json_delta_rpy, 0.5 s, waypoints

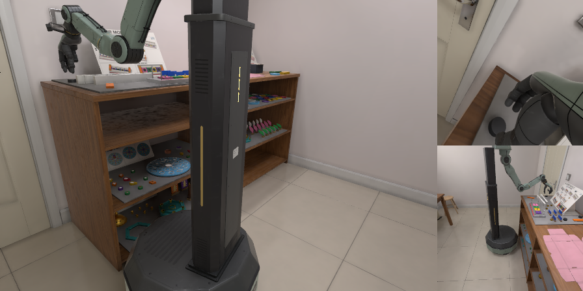R 729 -62 952, 0 0 -100, 94 -34 0, 52, tips 20 20 149, 31 92 150, 8 92 150, -13 48 79. Base. Camera -484 756 1045, 41 -84 -35, -89 -45 2

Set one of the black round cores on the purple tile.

{"arm": {"position": {"x": -1.7, "y": -1.1, "z": -42.7}, "rotation": {"roll": 0.0, "pitch": 0.0, "yaw": -0.5}, "thumb": {"thumb_x": 0.0, "thumb_y": 0.3, "thumb_z": 0.0}, "index": {"index_x": -0.3, "index_y": -0.4, "index_z": 0.0}, "middle": {"middle_x": 0.0, "middle_y": 0.2, "middle_z": 0.1}, "ring": {"ring_x": 0.0, "ring_y": 0.0, "ring_z": 0.3}}}
